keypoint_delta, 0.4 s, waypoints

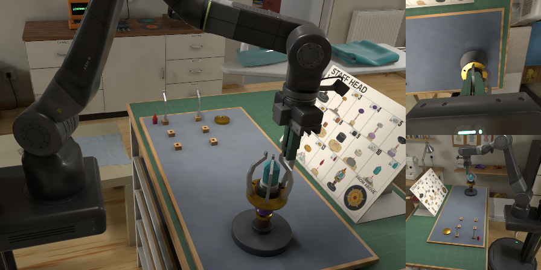R 202 440 704, 0 100 0, 32 0 -95, 5. Base. Camera 1539, 2 50 87, 100 -4 0

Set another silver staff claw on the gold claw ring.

R500510500501500496498500505 B500500500
